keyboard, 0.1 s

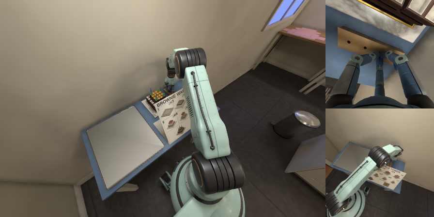R 64 656 683, 1 100 0, -49 1 87, 1, tips 0 -9 146, 7 4 146, -8 4 146. Base. Camera 700, 0 80 60, 100 0 0

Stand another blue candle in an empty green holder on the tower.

> x1
